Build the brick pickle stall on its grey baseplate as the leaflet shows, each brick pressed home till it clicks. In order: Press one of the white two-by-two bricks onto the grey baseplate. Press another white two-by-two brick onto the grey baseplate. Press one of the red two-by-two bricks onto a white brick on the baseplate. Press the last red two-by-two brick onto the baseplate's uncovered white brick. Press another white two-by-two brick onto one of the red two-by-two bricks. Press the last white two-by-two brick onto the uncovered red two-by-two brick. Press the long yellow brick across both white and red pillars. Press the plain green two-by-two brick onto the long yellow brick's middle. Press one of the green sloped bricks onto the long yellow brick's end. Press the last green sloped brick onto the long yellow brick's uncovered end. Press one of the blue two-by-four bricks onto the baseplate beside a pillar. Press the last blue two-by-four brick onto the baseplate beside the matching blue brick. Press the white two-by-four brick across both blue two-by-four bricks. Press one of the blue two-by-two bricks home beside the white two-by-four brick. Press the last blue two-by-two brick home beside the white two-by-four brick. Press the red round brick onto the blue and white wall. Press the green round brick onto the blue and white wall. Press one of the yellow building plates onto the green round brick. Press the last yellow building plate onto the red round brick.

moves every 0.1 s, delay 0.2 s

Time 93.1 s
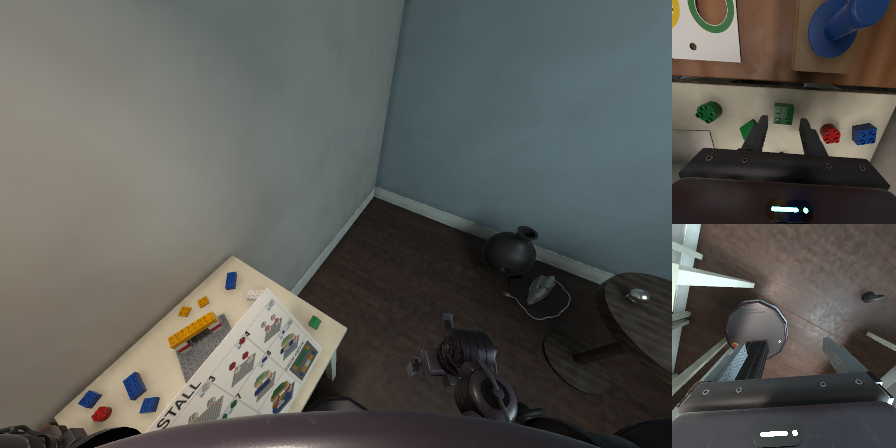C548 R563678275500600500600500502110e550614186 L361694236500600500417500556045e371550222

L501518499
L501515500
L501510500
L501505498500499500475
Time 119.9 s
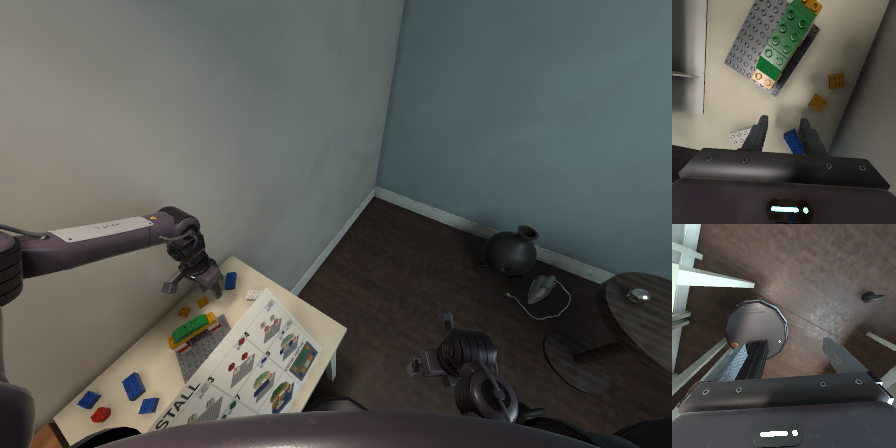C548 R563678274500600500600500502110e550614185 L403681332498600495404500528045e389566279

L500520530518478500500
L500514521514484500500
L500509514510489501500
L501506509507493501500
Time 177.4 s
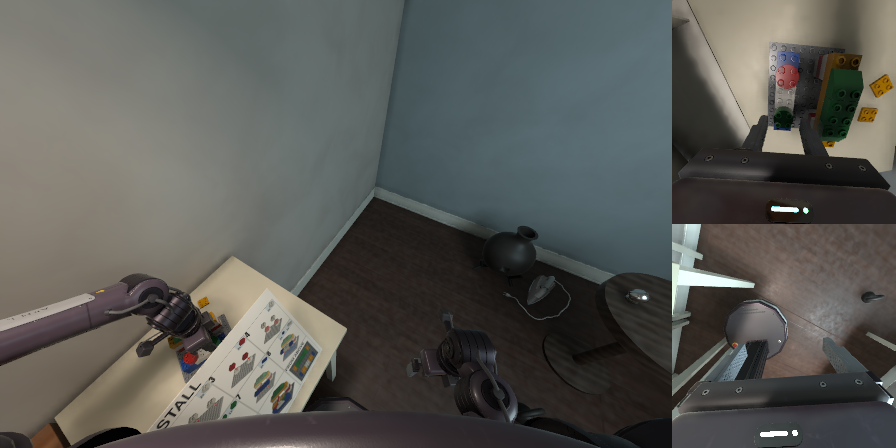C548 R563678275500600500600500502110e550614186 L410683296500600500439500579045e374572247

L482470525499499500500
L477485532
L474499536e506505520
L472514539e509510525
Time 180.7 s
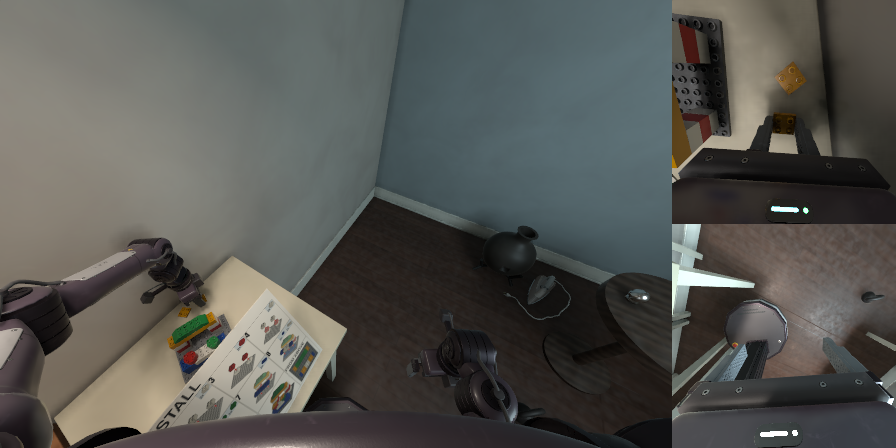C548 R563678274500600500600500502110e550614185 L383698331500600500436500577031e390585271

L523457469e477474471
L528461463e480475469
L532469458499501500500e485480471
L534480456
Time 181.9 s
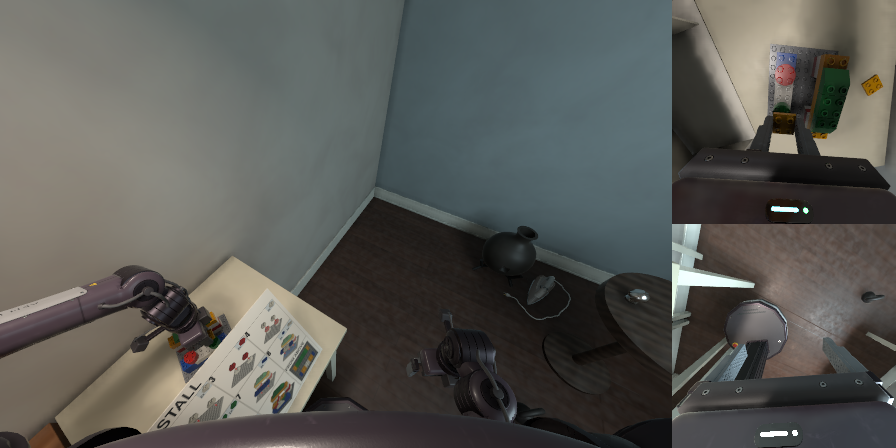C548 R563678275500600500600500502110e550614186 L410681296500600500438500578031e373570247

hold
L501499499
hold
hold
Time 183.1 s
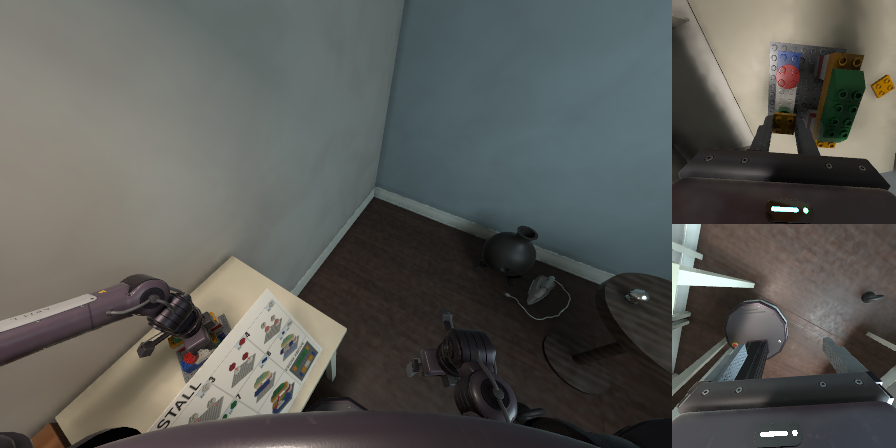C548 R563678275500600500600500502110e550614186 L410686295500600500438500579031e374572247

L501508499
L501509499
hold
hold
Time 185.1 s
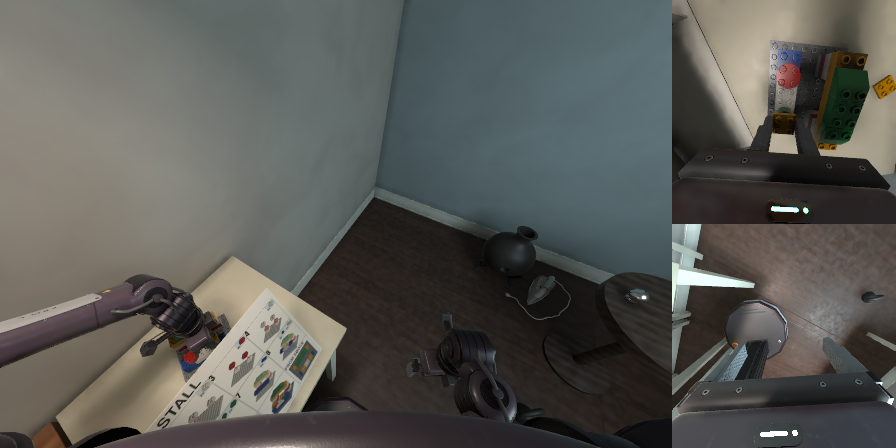C548 R563678275500600500600500502110e549614187 L409687297500600500438500578031e374574249

L500504499
L500502499
L500500499
L500498499
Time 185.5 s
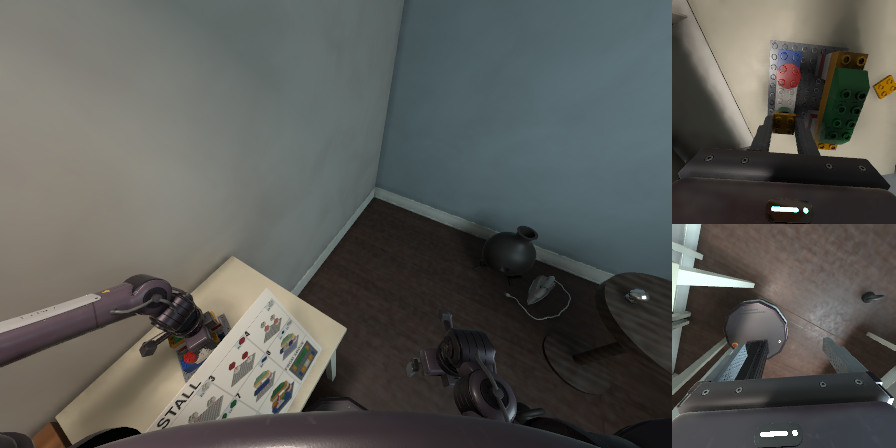C548 R563678275500600500600500502110e550614186 L410687296500600500438500578031e374573249

L501497499
L501497498
hold
L501501499500501500500
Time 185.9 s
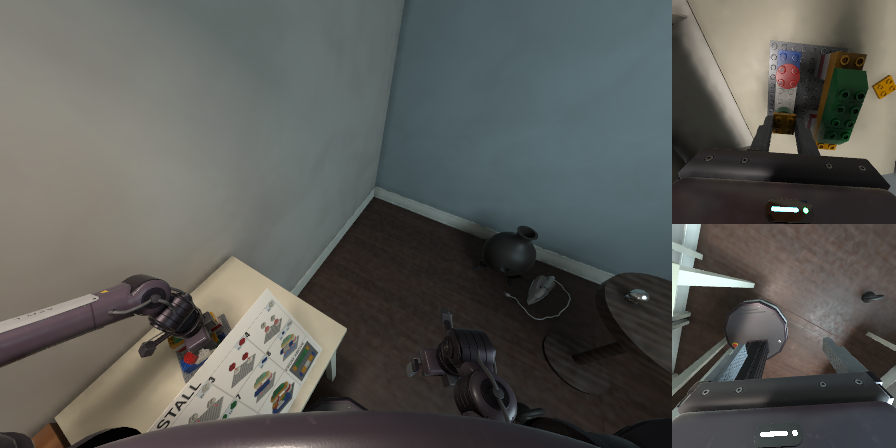C548 R563678275500600500600500502110e550614186 L410687296500600500438500578031e374573247

L501503499
L501507499
L501509499
L501508499
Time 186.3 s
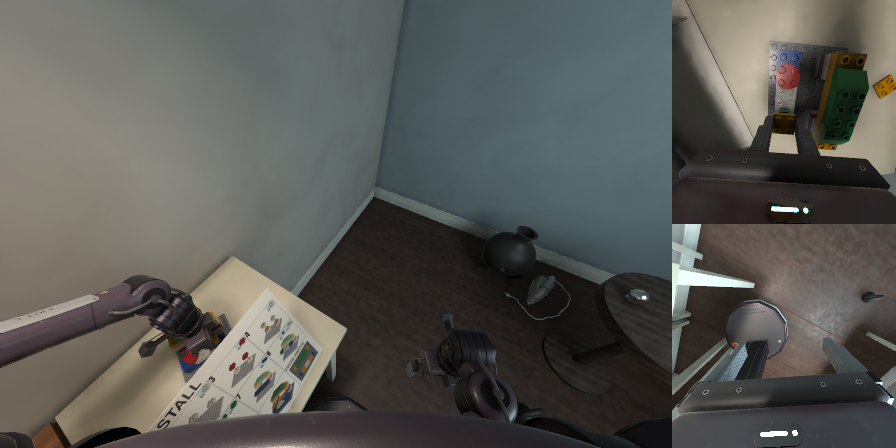C548 R563678275500600500600500502110e550614186 L410688296500600500438500579031e374573248

hold
hold
L501503499
L501500499500500500514
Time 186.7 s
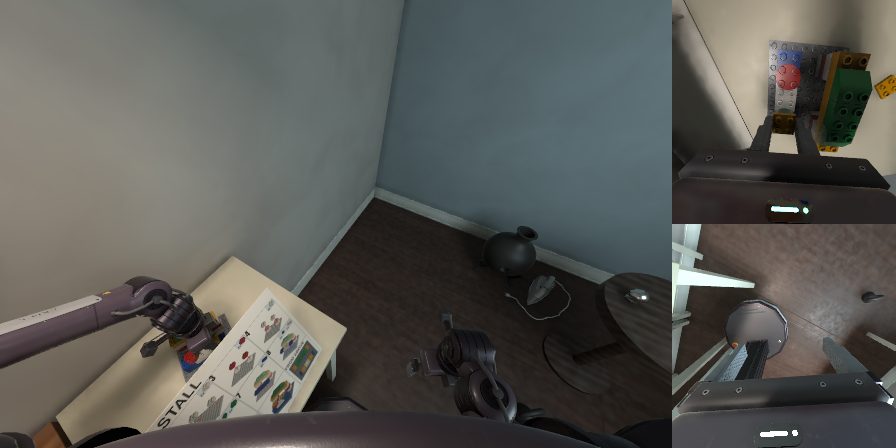C548 R563678275500600500600500502110e550614187 L410688296500600500438500579031e374574249

hold
hold
hold
hold
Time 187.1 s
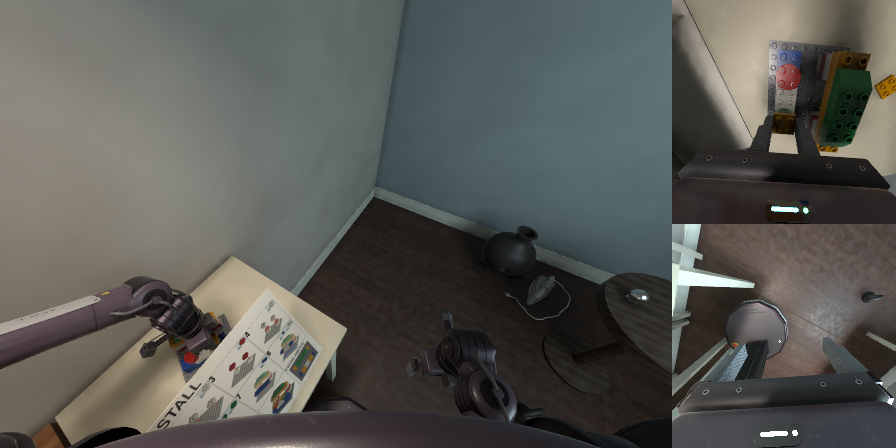C548 R563678275500600500600500502110e550614186 L410688296501600500438500579036e374573248

hold
L501497499
L501491499
L500484499500499500500
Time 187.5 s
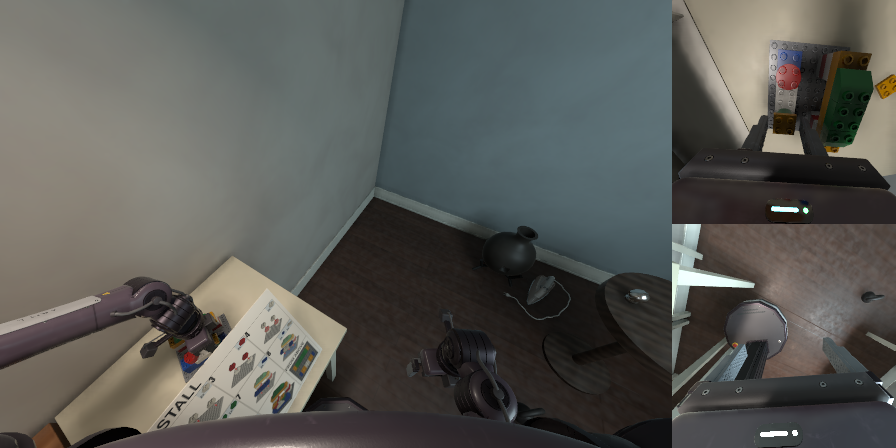C548 R563678275500600500600500502110e550614186 L410688295500600500438500579045e374573248

L500478500500492500500
L499473502501483500500
L494472505502477499500
L489473508502472498500
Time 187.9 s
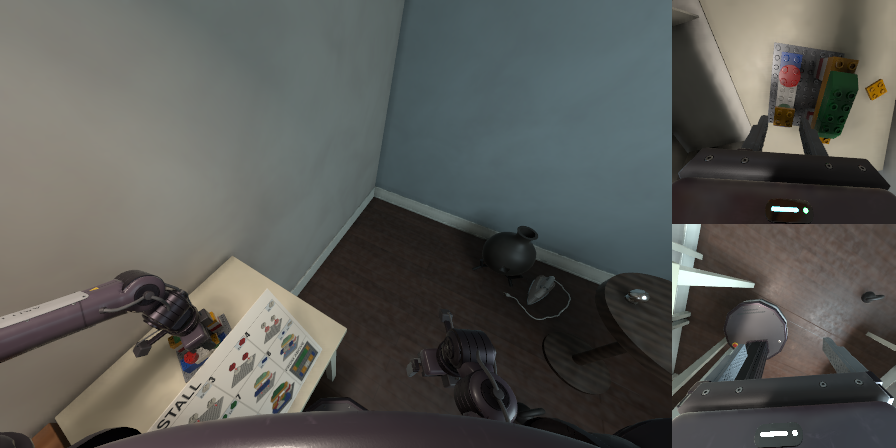C548 R563678275500600500600500502110e550614186 L410681296501600501432500573045e373571246

L485480511502467498500
L481487515503463499500
L477496518503462499500
L475503519503462499500
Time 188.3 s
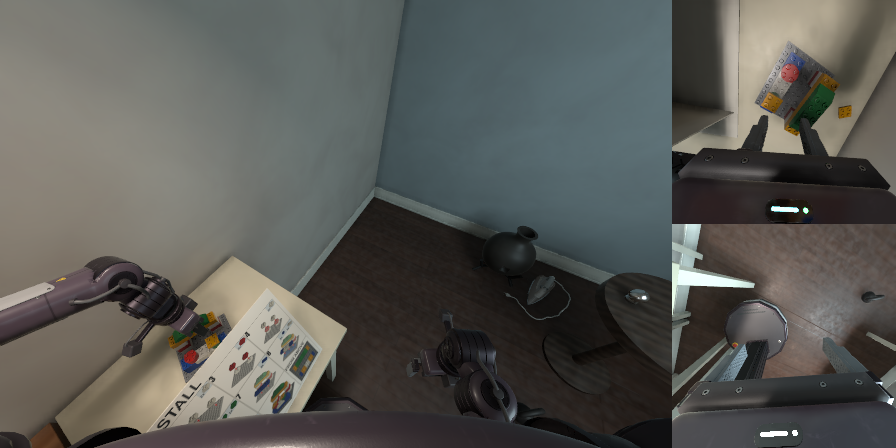C548 R563678275500600500600500502110e550614186 L404671300502600505406500535045e371565241

L475509519504462500500
L475513518504462501500e502505509
L475517517503462502500
L475518517503463502500
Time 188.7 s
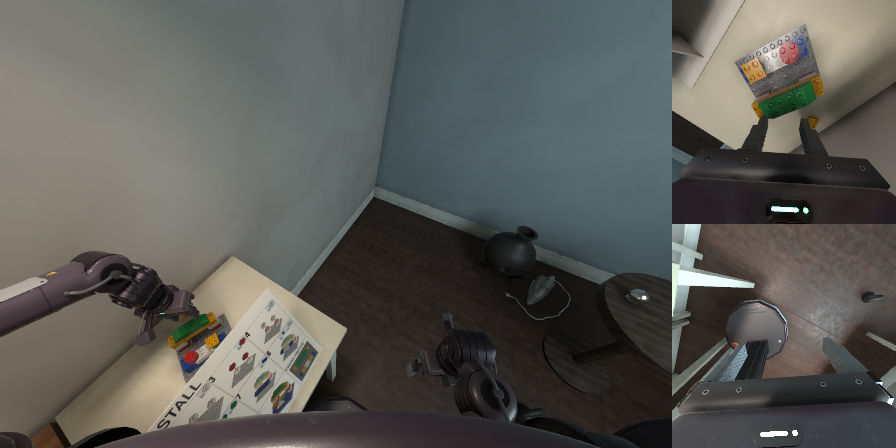C548 R563678275500600500600500502110e550614186 L393673309498600510403500477045e372566242

L476520515503462502500
L477521515503462503500
L478523514503462503500
L480523513502463503500
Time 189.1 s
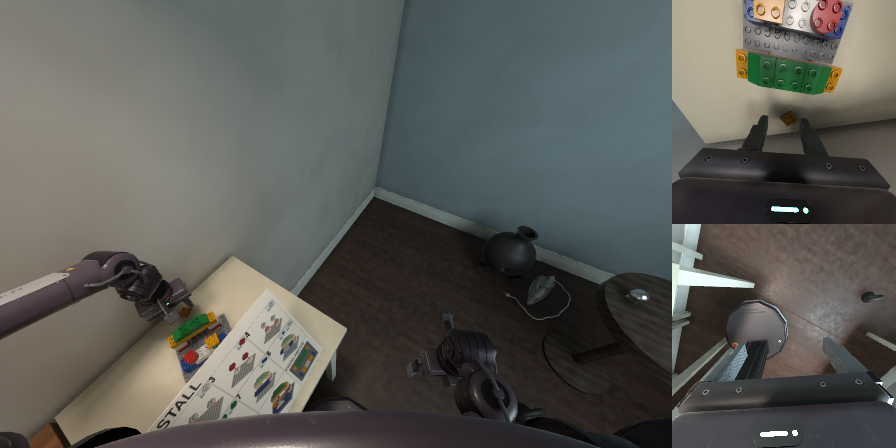C548 R563678275500600500600500502110e550614186 L381682317489599510432500427045e374571248

L484518509501470503500
L490513506501479503500
L493508504501485502500
L496505502501490501500
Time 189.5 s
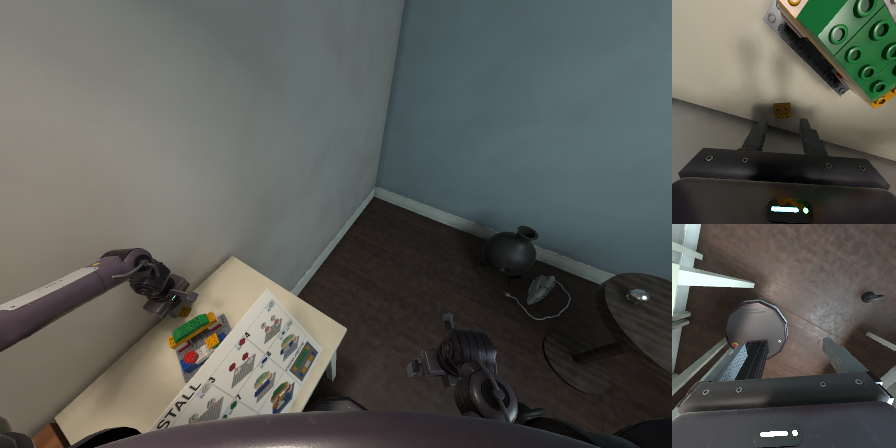C548 R563678274500600500600500502110e550614185 L373691322481598504475500403045e380580256

hold
L500500498500499500500
hold
hold
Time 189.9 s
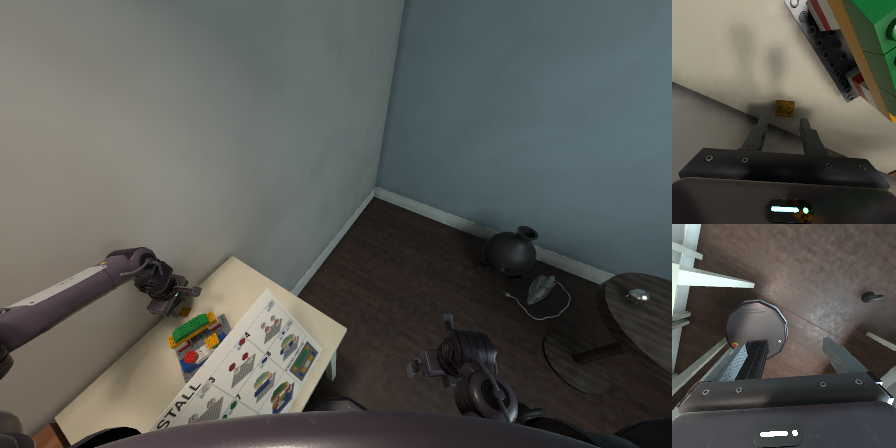C548 R563678274500600500600500502110e550614185 L371694323480598503487500401045e382583259

hold
L502507499
L502516499500499501500e509515504
L502519499e511519503
L501517499e510516502
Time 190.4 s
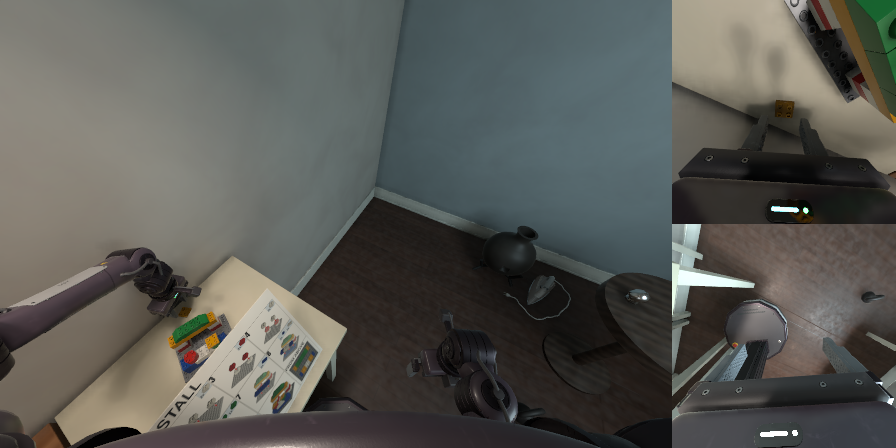C548 R563678274500600500600500502110e550614185 L371695323480598503488500401045e383584260

L500511499e507512501
L501506499500500500475e505508500
hold
hold
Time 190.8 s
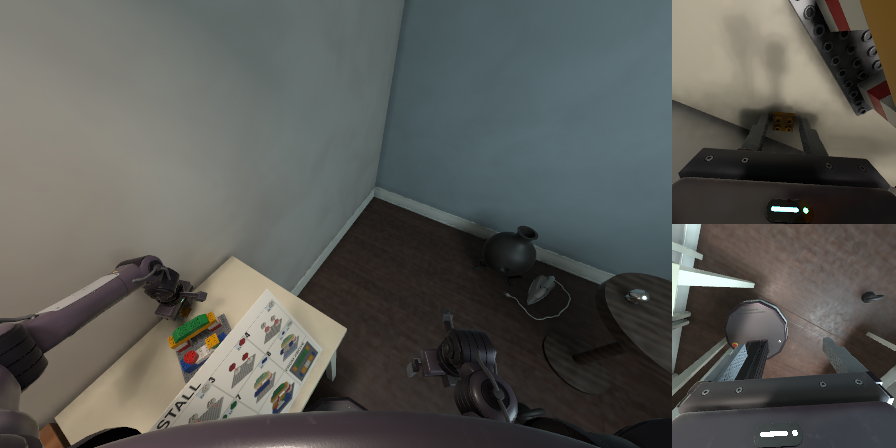C548 R563678274500600500600500502110e550614185 L371703323479598502489500401045e387591260

hold
hold
hold
L501497499
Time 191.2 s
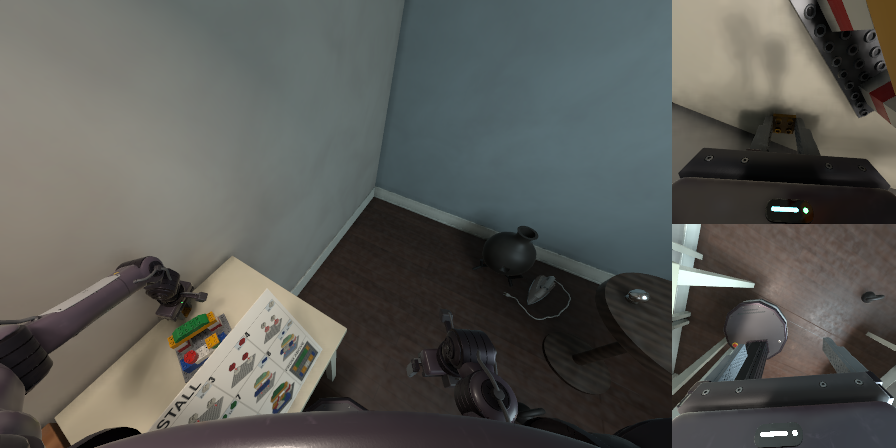C548 R563678274500600500600500502110e550614185 L372704323479598502488500401031e387592260

L501488499
L501478499501501500500
L502472498501508500500
L503470496500516500500
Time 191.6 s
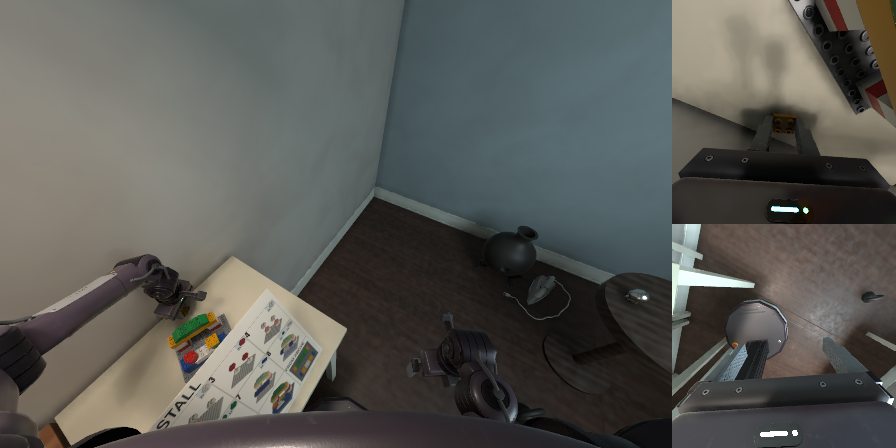C548 R563678274500600500600500502110e550614185 L372699323479598503488500401031e385589258

L505468494499523500500
L507468491499528500500
L510472487500533500500
L512477484500537499500
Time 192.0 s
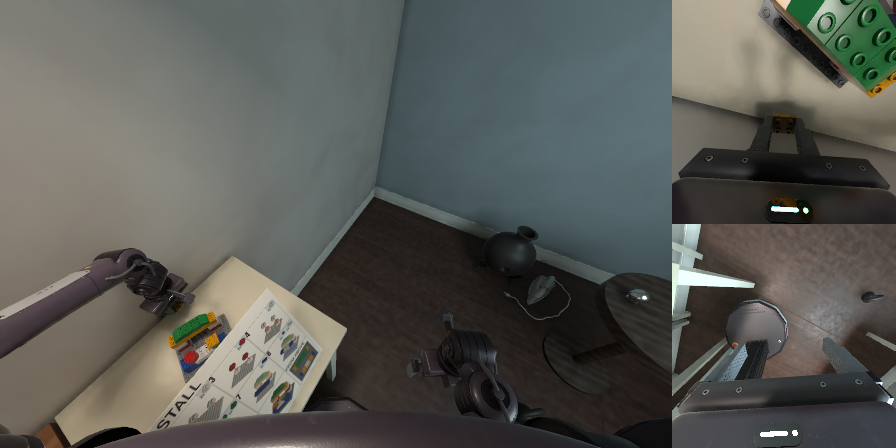C548 R563678274500600500600500502110e550614185 L373687321480598508461500408031e379582253

L514480481500538499500
L516483478500538500500
L517486476500538500500
L518489475500538500500
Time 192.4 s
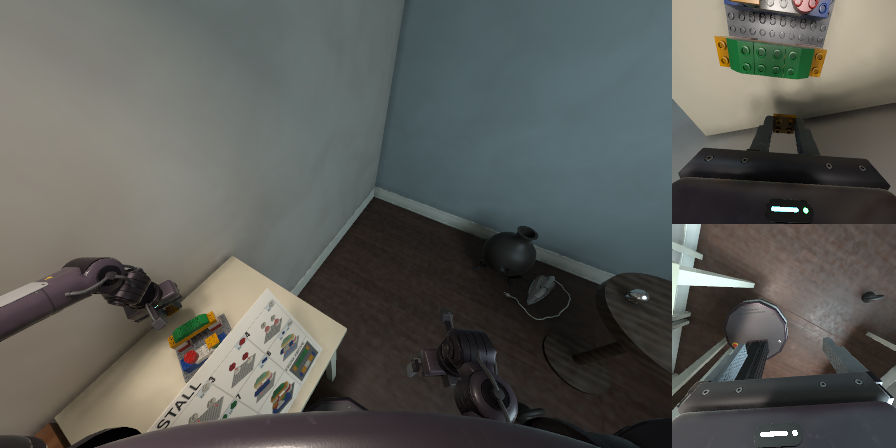C548 R563678275500600500600500502110e550614186 L378677314488598517418500442031e373570242

L519492474500539500500
L519494473500538500500
L519497472500538500500
L519500472500538500500
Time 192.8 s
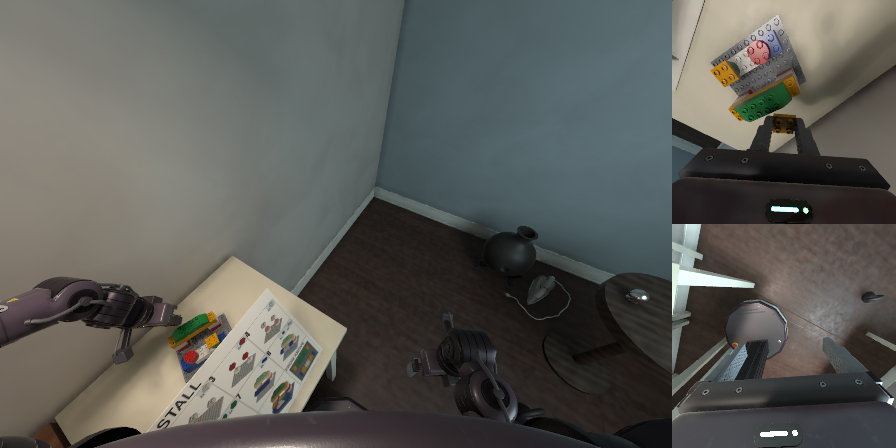C548 R563678275500600500600500502110e550614186 L386673303499598521400500498031e370559233

L518504473500539500500
L517508475500537500500
L513515480500530500500
L510520485500522500500
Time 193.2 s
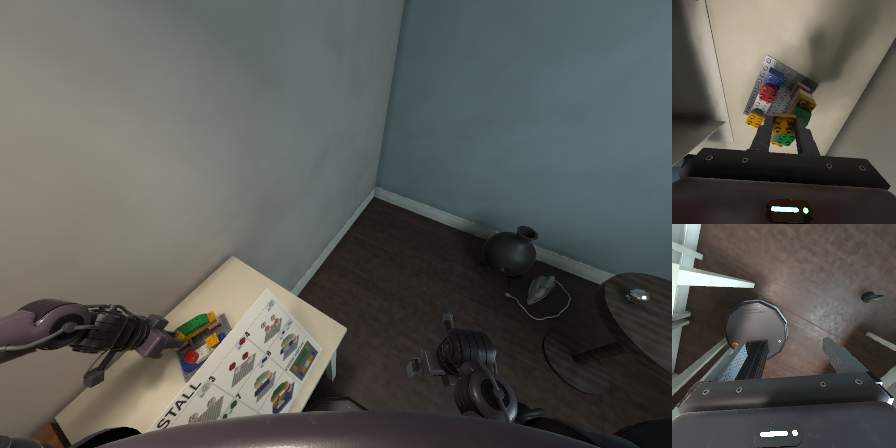C548 R563678275500600500600500502110e550614186 L394674292511598518416500554031e370553229

L507518490500515500500
L504513494500510500500
L502510496500505500500
L502507498
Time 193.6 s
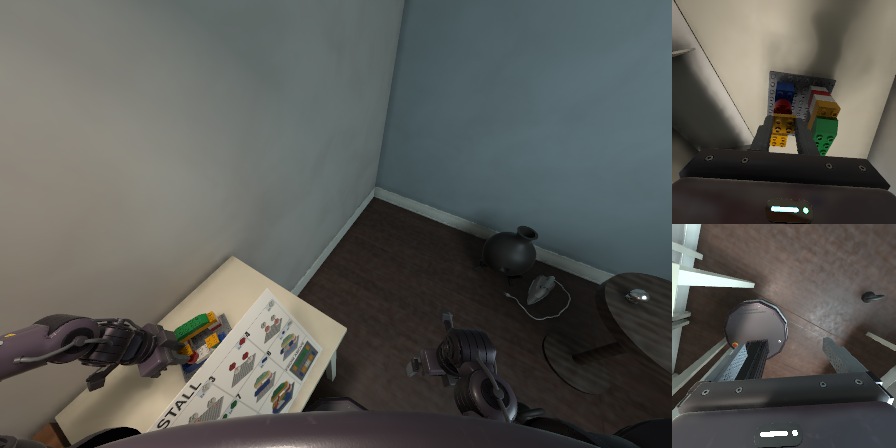C548 R563678275500600500600500502110e550614186 L397682286516598513436500577031e370556231

L501503499
hold
hold
hold
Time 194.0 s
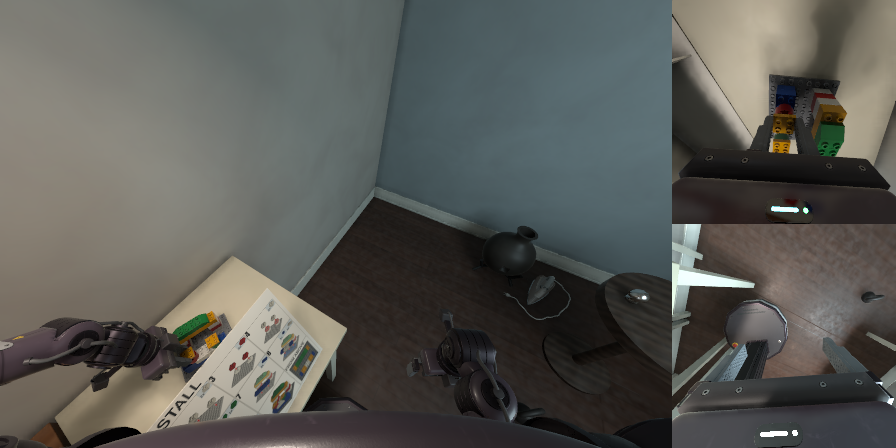C548 R563678275500600500600500502110e550614186 L397685285517598513438500578031e370558232

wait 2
L501501499
L501503500
L501504500
L501504499
L500506499
L500508499500501501500
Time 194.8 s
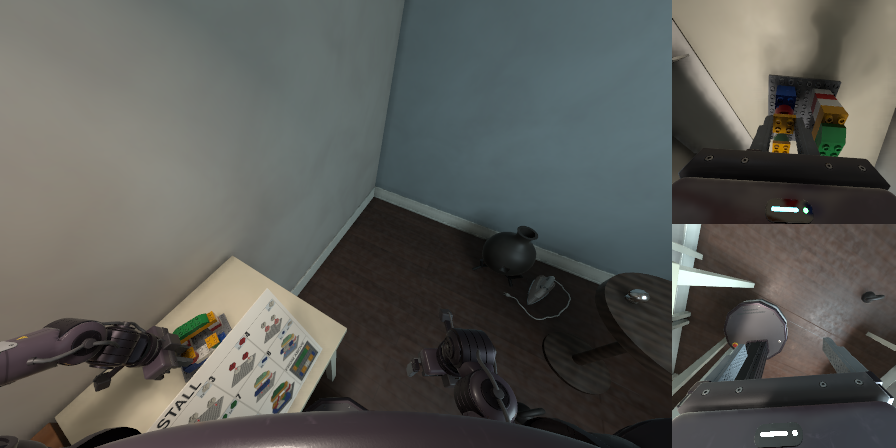C548 R563678275500600500600500502110e550614186 L398686286517598513438500578031e370560232

L500508499
hold
L500506499
hold
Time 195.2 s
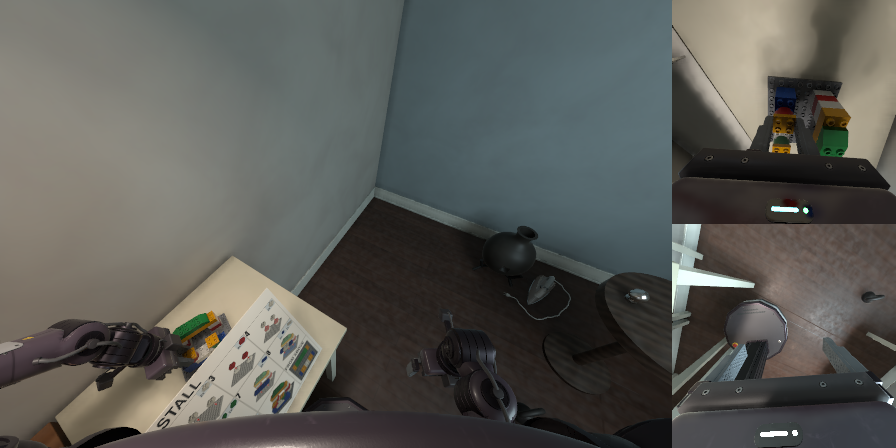C548 R563678275500600500600500502110e549614187 L397688286516598513439500579031e370561233

hold
L500503499
L500500499500500500512
hold
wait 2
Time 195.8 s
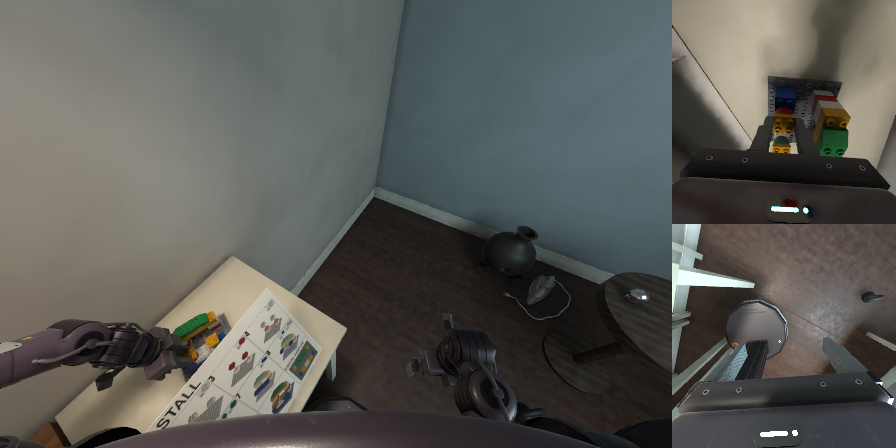C548 R563678275500600500600500502110e550614186 L397687286517598513439500579031e370560232

hold
hold
L502497499
L501491499
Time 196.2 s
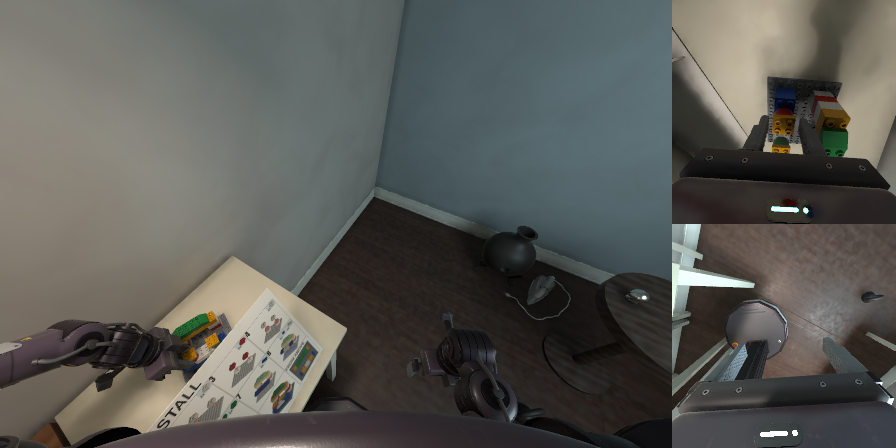C548 R563678275500600500600500502110e550614186 L397688286517598513439500579043e370561232

L500484498499500501500
L495477494498500503500
L490473490496499504500
L482472484495499506500
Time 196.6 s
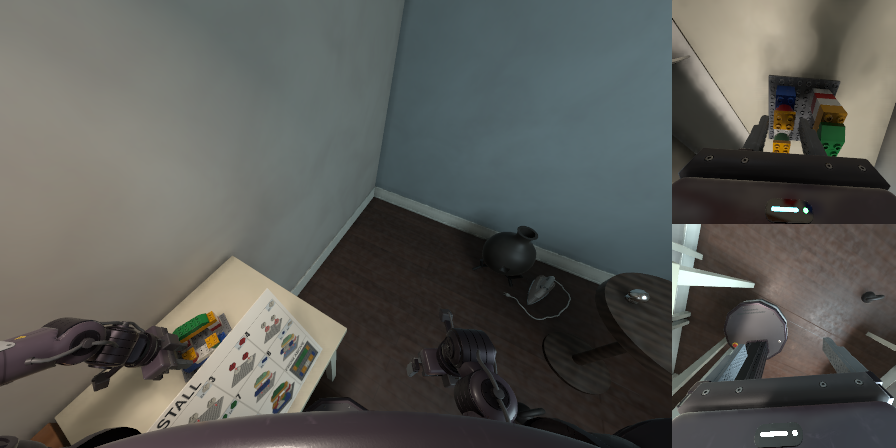C548 R563678275500600500600500502110e550614186 L397684285516598512439500579043e370558231

L478474479494500508500e501479486
L479479480495500507500
L483485484496499505500
L487491487496500504500
